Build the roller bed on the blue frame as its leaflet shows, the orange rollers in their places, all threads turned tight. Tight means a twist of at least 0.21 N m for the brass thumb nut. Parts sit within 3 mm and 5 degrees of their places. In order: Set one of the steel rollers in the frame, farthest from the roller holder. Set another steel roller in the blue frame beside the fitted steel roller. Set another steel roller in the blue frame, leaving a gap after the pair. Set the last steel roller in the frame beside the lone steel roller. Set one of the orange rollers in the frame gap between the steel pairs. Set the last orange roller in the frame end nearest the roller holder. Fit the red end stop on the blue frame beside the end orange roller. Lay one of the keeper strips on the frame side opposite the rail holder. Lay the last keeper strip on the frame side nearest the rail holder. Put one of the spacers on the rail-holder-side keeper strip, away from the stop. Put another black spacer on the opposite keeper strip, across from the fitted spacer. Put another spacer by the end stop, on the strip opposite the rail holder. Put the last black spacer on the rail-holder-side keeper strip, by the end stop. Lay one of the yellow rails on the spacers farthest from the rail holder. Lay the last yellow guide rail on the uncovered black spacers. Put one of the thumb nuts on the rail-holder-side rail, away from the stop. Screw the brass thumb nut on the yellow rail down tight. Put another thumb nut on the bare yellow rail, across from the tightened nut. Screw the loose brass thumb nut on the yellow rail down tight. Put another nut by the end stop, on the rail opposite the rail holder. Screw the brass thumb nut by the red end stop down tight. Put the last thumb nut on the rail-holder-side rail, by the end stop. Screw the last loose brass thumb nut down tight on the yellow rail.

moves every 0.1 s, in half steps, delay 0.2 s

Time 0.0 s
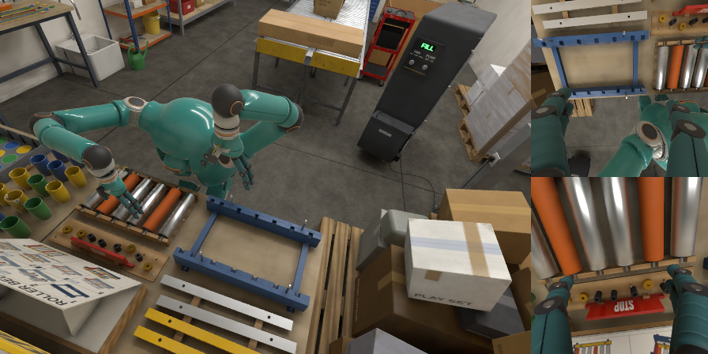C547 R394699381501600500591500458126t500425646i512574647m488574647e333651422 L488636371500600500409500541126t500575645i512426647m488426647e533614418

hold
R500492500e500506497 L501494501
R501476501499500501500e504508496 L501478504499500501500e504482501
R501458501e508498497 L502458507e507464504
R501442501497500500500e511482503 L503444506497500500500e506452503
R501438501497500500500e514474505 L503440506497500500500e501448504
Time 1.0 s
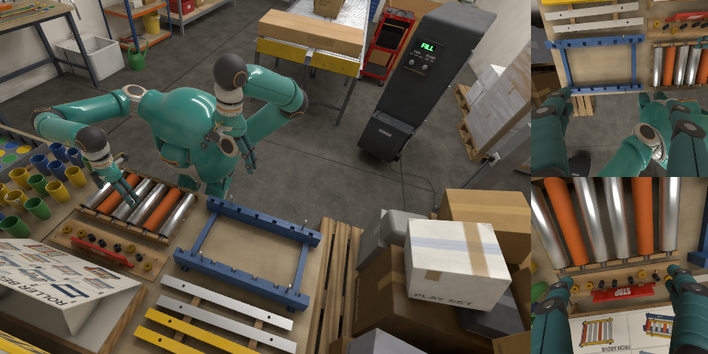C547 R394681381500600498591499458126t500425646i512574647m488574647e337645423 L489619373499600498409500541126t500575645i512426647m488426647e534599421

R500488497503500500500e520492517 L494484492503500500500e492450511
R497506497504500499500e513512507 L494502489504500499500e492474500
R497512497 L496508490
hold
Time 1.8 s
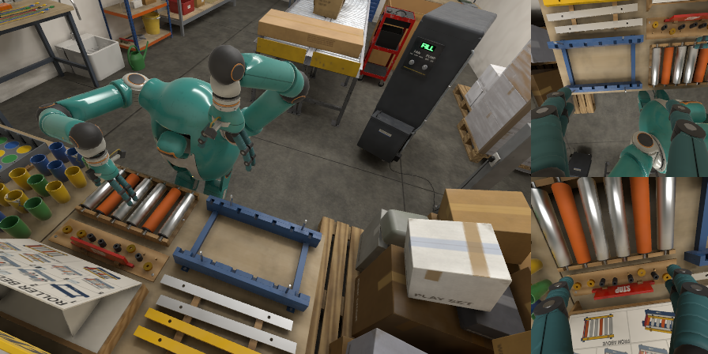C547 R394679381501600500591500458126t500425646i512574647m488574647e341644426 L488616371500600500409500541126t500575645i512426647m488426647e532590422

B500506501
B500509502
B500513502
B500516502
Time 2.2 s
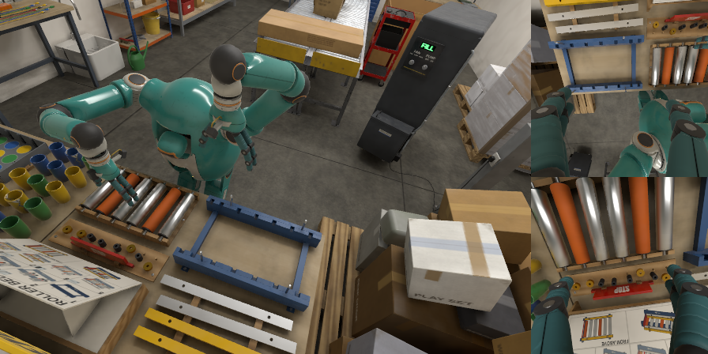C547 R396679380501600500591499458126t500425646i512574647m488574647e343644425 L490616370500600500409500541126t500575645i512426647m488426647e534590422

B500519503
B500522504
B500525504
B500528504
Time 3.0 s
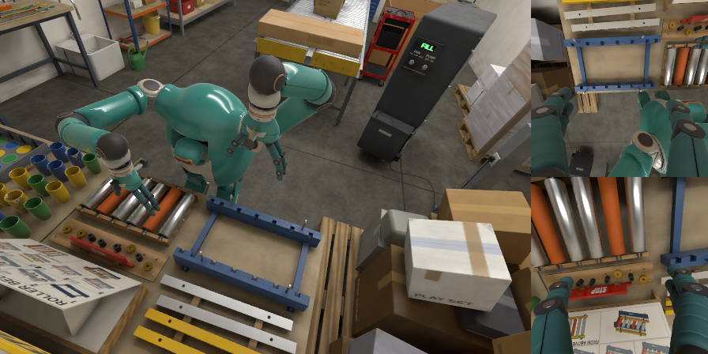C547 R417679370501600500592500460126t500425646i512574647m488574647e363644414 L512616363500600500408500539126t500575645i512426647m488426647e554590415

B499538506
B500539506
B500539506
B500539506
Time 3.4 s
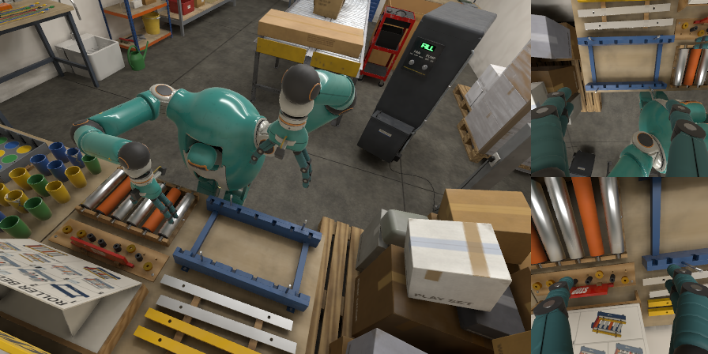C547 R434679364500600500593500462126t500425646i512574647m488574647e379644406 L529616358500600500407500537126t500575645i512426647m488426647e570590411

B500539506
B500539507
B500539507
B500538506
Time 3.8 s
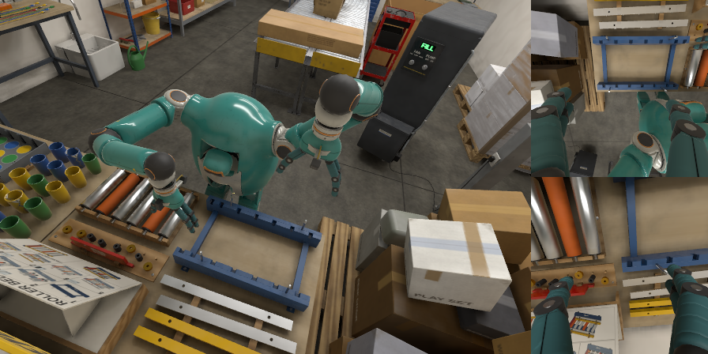C547 R451679357500600500593500464126t500425646i512574647m488574647e395644398 L546616353500600500407500535126t500575645i512426647m488426647e587590407

B500537506
B499535506
B499534505
B500532505
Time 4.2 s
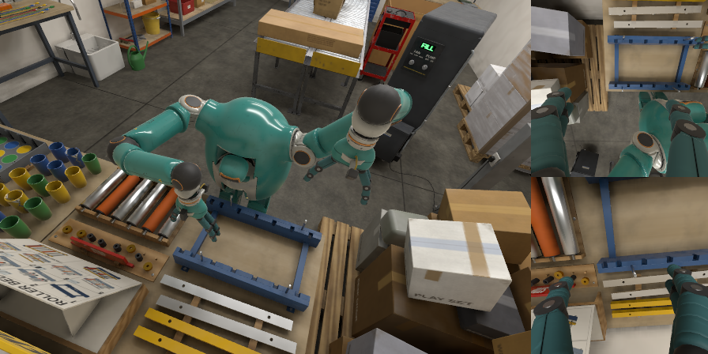C547 R468679350500600500594500466126t500425646i512574647m488574647e412644391 L563616348500600500406500534126t500575645i512426647m488426647e602590403

B500530505
R499500499 B500527505
B500524504
B500521503
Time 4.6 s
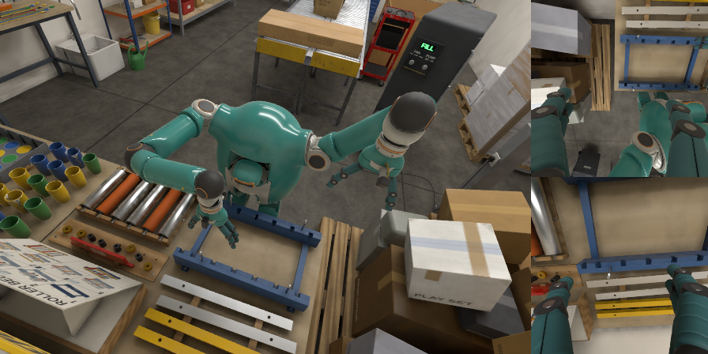C547 R482679345500600500594500467126t500425646i512574647m488574647e425644385 L577616344500600500405500532126t500575645i512426647m488426647e615590400

B500519503
B500516502
B500512502
B500508501
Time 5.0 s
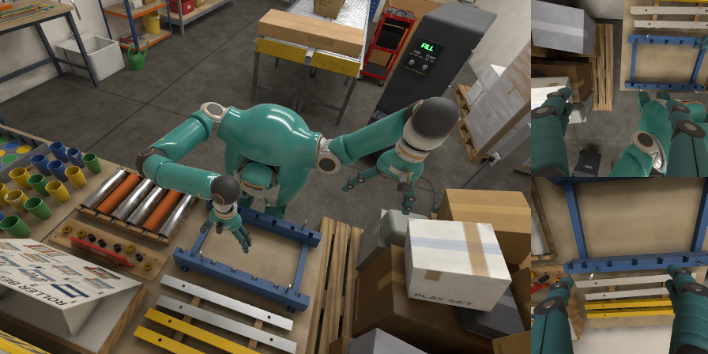C547 R491679342500600500595500468126t500425646i512574647m488574647e433644382 L586616342500600500405500532126t500575645i512426647m488426647e624590398

B500505501
hold
hold
hold
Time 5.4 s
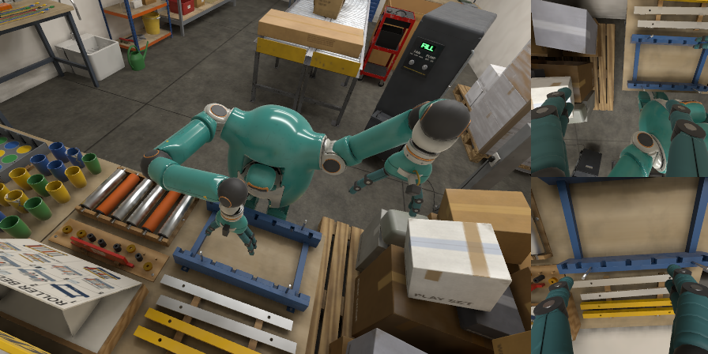C547 R494679341500600500595500468126t500425646i512574647m488574647e436644381 L588616342500600500405500531126t500575645i512426647m488426647e626590398

hold
R500500497
R501502493496500499500
R504504487493500496500
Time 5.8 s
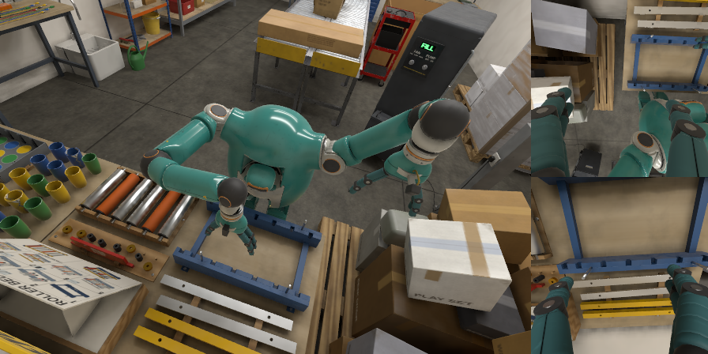C547 R493679341500600500595500468126t500425646i512574647m488574647e436644381 L588616342500600500405500531126t500575645i512426647m488426647e626590398

R504506482490498496500e494498503
R502506475487498496500e493494504
R504506470484498493500e489496506
R504506465480496492500e487498507
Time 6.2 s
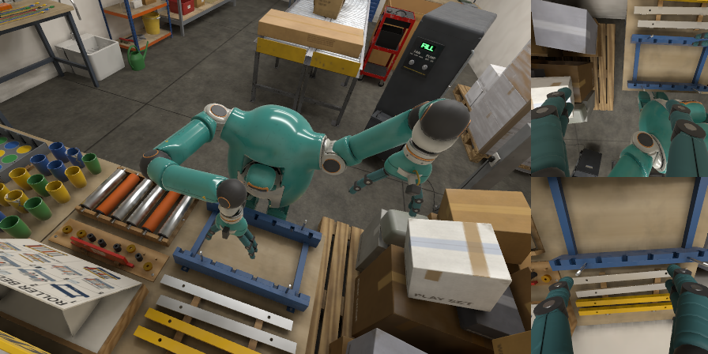C547 R494680337503600493595495469126t500425646i512574647m488574647e435643381 L588616342500600500405500531126t500575645i512426647m488426647e626590398

R505506457477494492500e486500506
R504502450473494493500e485498507
R502502446470492491500e483500509
R503494445466488492500e482496513
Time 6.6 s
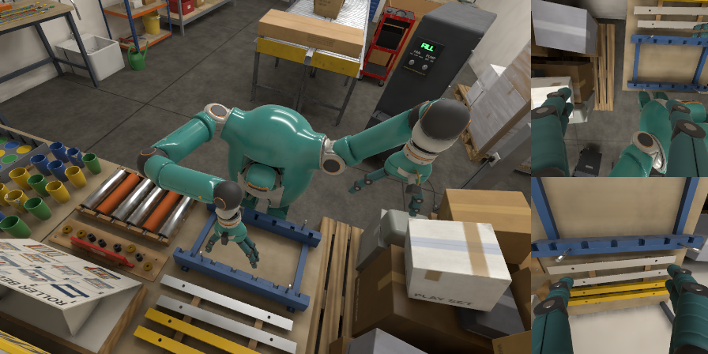C547 R495681328509597477595485474126t500425646i512574647m488574647e432643383 L588616342500600500405500531126t500575645i512426647m488426647e626590397

R503494442463488492500e479496513
R502492441462486493500e479498513
R501484439457482495500e478500514
R502476441455478495500e475496517
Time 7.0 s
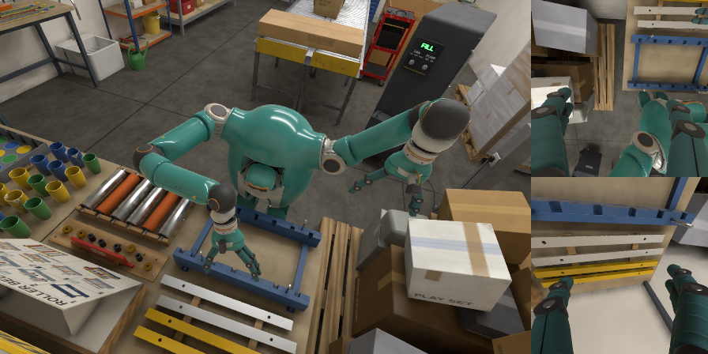C547 R496680315518587454596474488126t500425646i512574647m488574647e428643385 L588616342500600500405500531126t500575645i512426647m488426647e626590398

R503476448455476498500e475498517
R504468453452472501500e475498517
R507462462451470502500e472496520
R508464472449466504500e472498520
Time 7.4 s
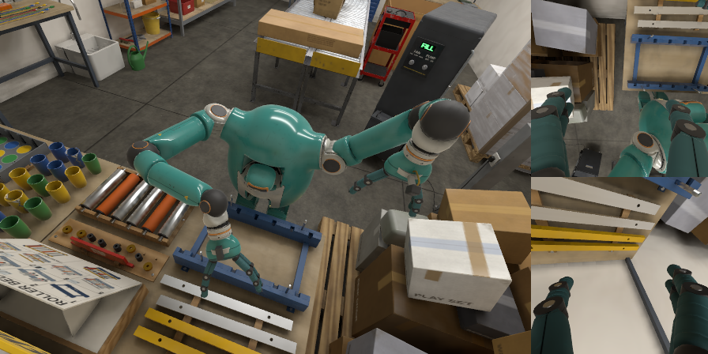C547 R497673303529567432595473515126t500425646i512574647m488574647e423642388 L588616342500600500405500531126t500575645i512426647m488426647e626590398

R510460481448464505500e472498523
R510458493446462509500e472496526
R509460506446460512500e472496526
R504462515445458516500e469496529
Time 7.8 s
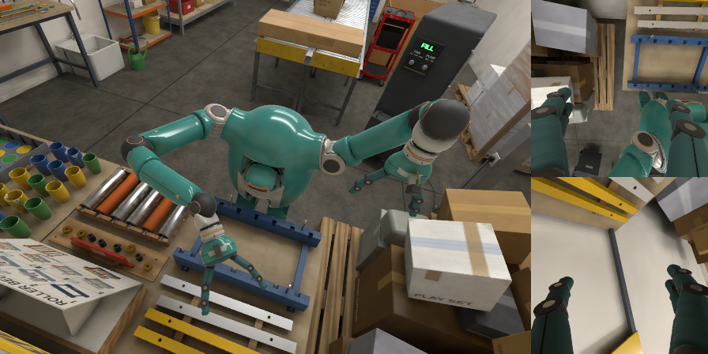C547 R499664298546540421588490546126t500425646i512574647m488574647e417641393 L588616342500600500405500531126t500575645i512426647m488426647e626590398

R495460526442458519500e468496533
R484458534440458525500e465492539
R467462540437460531500e462490544
R448470545434462539500e461488551
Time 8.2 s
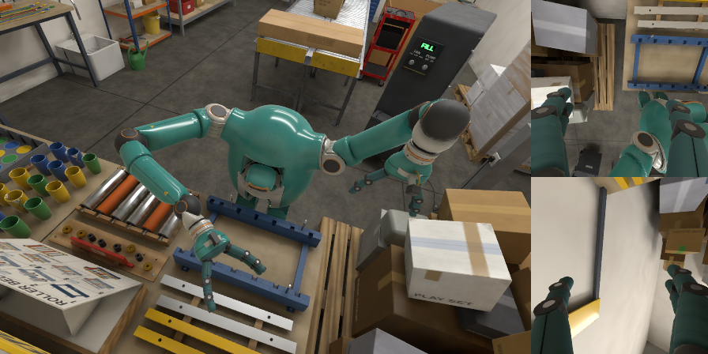C547 R499655303566516427569527568126t500425646i512574647m488574647e410639400 L588616342500600500405500531126t500575645i512426647m488426647e626590398

R429478551434464548500
R409490554434466556500
R392508554439470563500
R381522554447472569500e467484571
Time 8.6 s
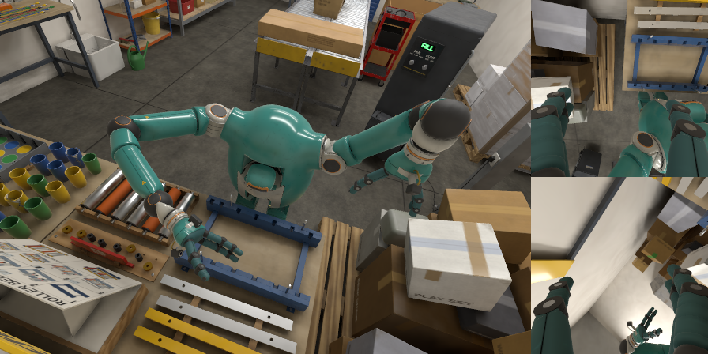C547 R484650314580509441533576556126t500425646i512574647m488574647e402636413 L588616342500600500405500531126t500575645i512426647m488426647e626590398

R369534554457476570500e471488570
R358546557467480571500e476486571
R350552563474480573500e480484572
R345554570484482571500e484488568
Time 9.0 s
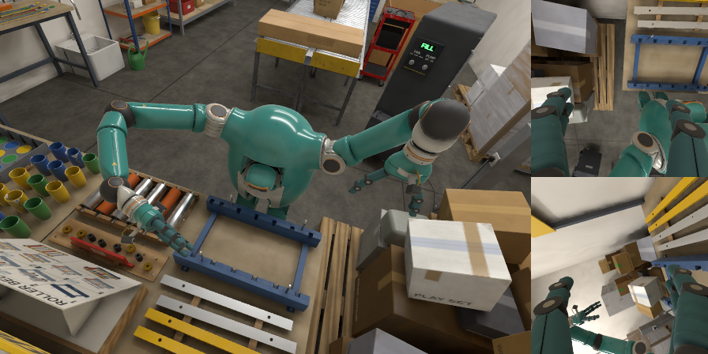C547 R457658326579533449479594527126t500425646i512574647m488574647e395633428 L588616342500600500405500531126t500575645i512426647m488426647e626590398

R339556577494484569500
R339550586504488565500
R337546596509490562500
R342538603515492556500
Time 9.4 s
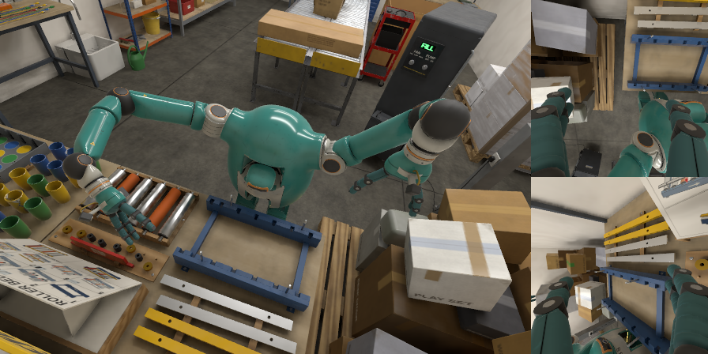C547 R422670343560566454433573516126t500425646i512574647m488574647e392630443 L588616342500600500405500531126t500575645i512426647m488426647e626590398

R352532607521494551500
R364526611523498545500
R376518614526500539500
R387510613527500535500
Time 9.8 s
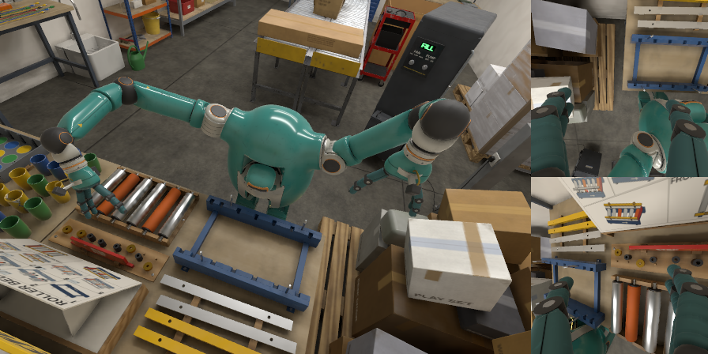C547 R389678366532589467411540520126t500425646i512574647m488574647e392628456 L588616342500600500405500531126t500575645i512426647m488426647e626590398

R401504608526502528500
R417500600524504524500
R432496593523504519500
R446496581521504515500
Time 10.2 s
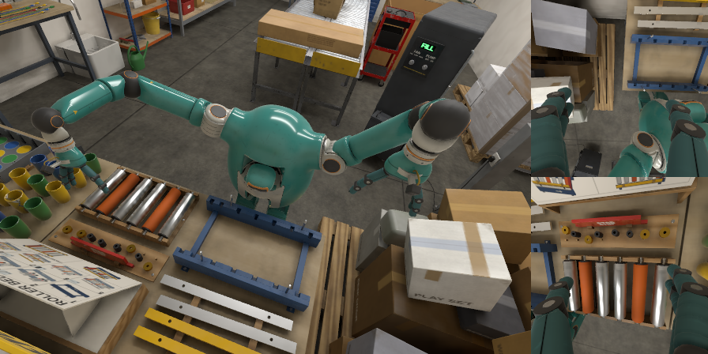C547 R366679390511598484405515526126t500425646i512574647m488574647e393628466 L588616342500600500405500531126t500575645i512426647m488426647e626590398

R457496570519504512500
R465496556514504508500
R478496540510502507500
R488496524507502504500
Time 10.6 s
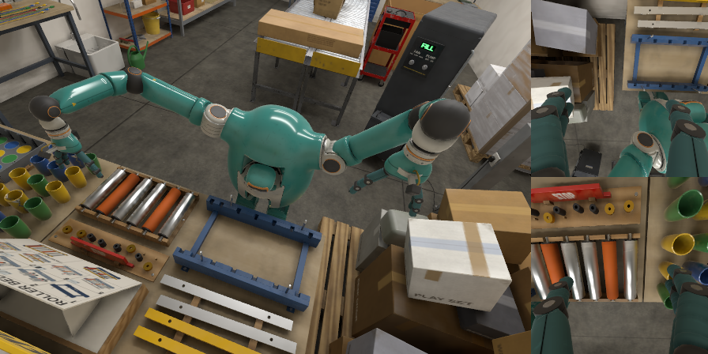C547 R356678406502600497405503530126t500425646i512574647m488574647e394627471 L588616342500600500405500531126t500575645i512426647m488426647e626590398

R495498511
hold
hold
R501504499t500501500i500499500m500499500 L501502501
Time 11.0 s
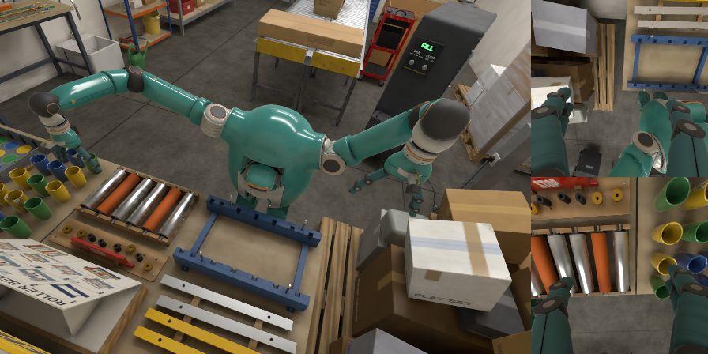C547 R354678410500600500405500531126t500425646i512574647m488574647e394627472 L588616342500600500405500531126t500575645i512426647m488426647e626590398

R500520497t500509500i500491500m500491500 L511518505500492500500
R498540493t500512500i500488500m500488500 L523538511500484500500
R498566490t500511500i500489500m500489500 L537558516500476500500
R497582489t500508499i500490499m500490499 L546570522500472500500
R497578489t500507500i500489500m500489500 L544572521500472500500e567558509
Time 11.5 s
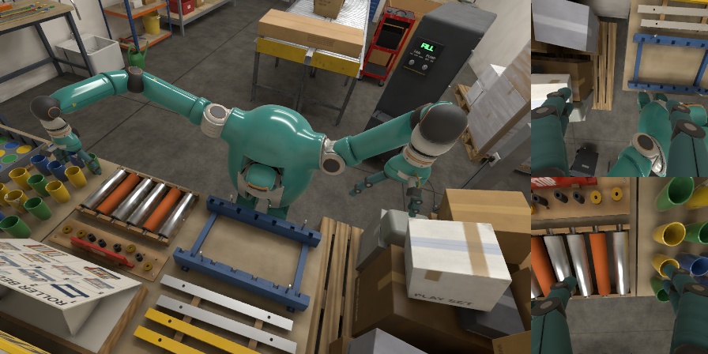C547 R354684408500600500405500531112t500435646i512564647m488564647e394628471 L592621344500600500403500524126t500575645i512426647m488426647e634595399

R497568489t500506500i500489500m500489500 L540566519500474500500e555554512
R497556492t500506500i500488500m500488500 L537560519500474500500e543540525
R499544496t500507500i500489500m500489500 L536560518500476500500e530528538
R500530497t500507500i500489500m500489500 L536558518500476500500e521512551
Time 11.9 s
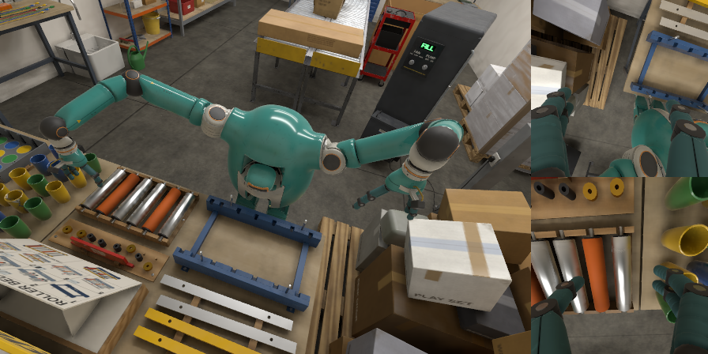C547 R353700406500600500405500531092t500443646i512552647m488552647e392630468 L601636348500600500400500504126t500575645i512426647m488426647e647607402

R500518500t500508500i500488500m500488500 L531550517501480501500e511502549
R499504499t500509500i500490500m500490500 L524536512500484500500
Rt500509500i500495500m500495500 L513522507501492499500
Rt500509500i500497500m500496500
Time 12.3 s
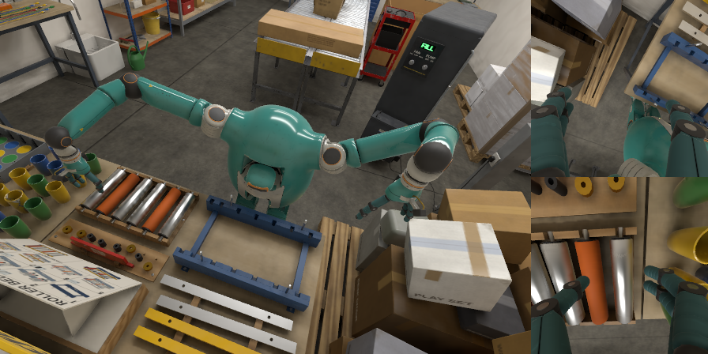C547 R353705406500600500405500531070t500451646i512539647m488539647e392631467 L607647352499600500401499488126t500575645i512426647m488426647e649608412

Rt500509500i500498500m500498500
Rt500504499i500494499m500494499 L500500500
Rt500501500i500499500m500499500
Rt500504499i500497499m500497499
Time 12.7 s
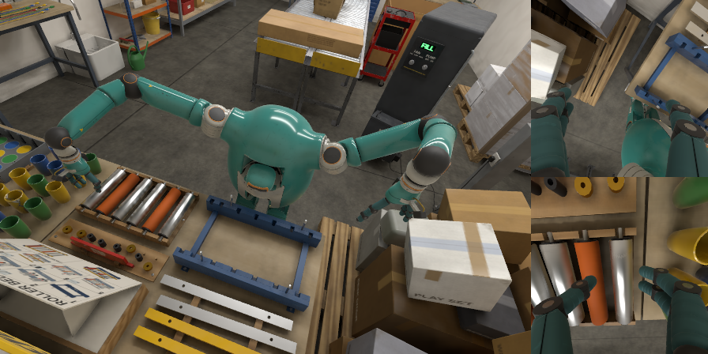C547 R353705406500600500405500531055t500462646i512534647m488534647e392631467 L608649352500600500401500486126t500575645i512426647m488426647e649608413

Rt500503500i500502500m500502500
hold
hold
hold
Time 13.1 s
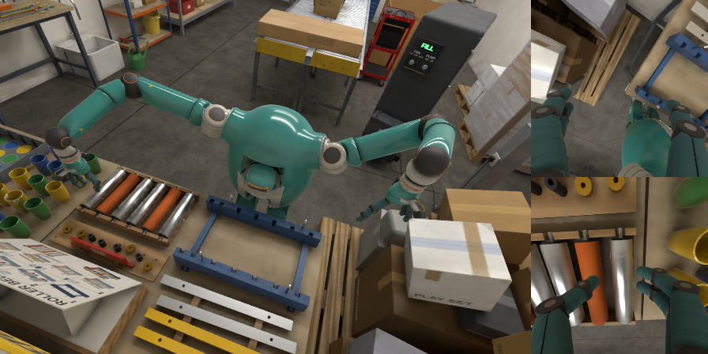C547 R353705406500600500405500531050t500465645i512533646m488532646e392631467 L608649352500600500401500486126t500575645i512426647m488426647e649608413

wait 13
R503514517
R508530535
R509544551
R509550551
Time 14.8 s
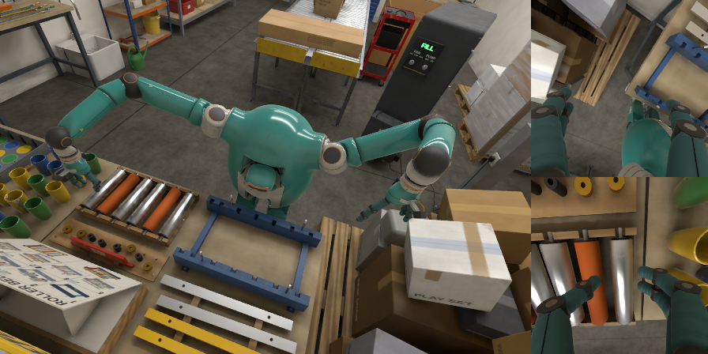C547 R354707408500600500405500531051t500465645i512533646m488533646e393630469 L608649352500600500401500486126t500575645i512426647m488426647e649608413

R508554535
R503552517t500504500i500496500m500496500
R500542503t500510500i500495500
R500530500501500501500t500505500m500495500
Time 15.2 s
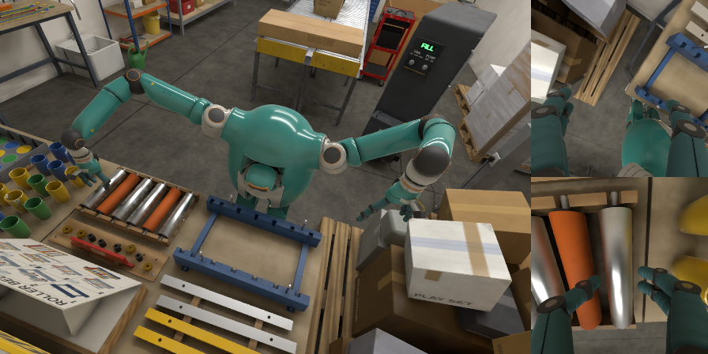C547 R355718417500600500405500531051t500465645i512533646m488533646e393630473 L608649352500600500401500486126t500575645i512426647m488426647e649608413

R500516500t500499500i500495500m500495500
Rt500501500i500500501m500500501
Rt500514496i500492498m500492498 L500500500
Rt500528491i500483495m500484495
